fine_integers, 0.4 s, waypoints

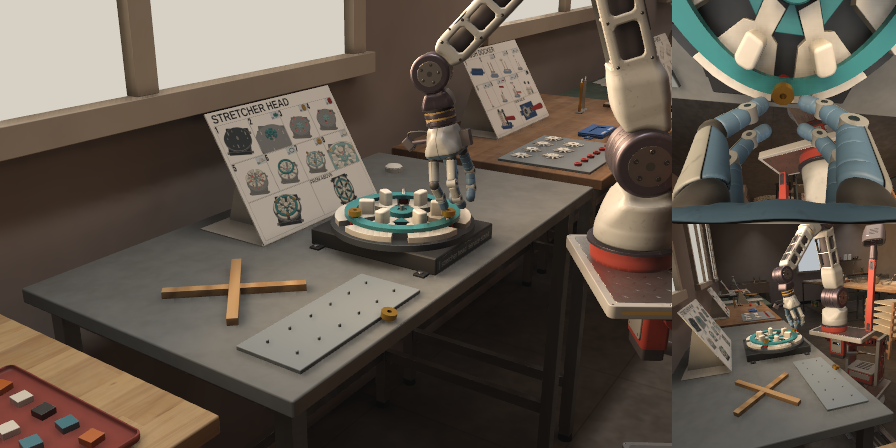R 639 -16 116, -21 10 -97, -42 -91 0, 32, tips 18 -24 146, 18 24 147, -18 24 146, -18 -24 146. Base. Camera 771 1427 584, 7 -94 -34, -100 -7 -2
63936,-1630,11593,-29965,6640,3539,3183,1825,-2394,14629,1842,2389,14657,-1842,2370,14638,-1842,-2368,14641,0,0,0

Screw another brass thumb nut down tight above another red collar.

63967,-2957,11610,-30882,-7575,3728,3159,1825,-2433,14624,1842,2377,14661,-1842,2310,14576,-1842,-2307,14580,7,8,0
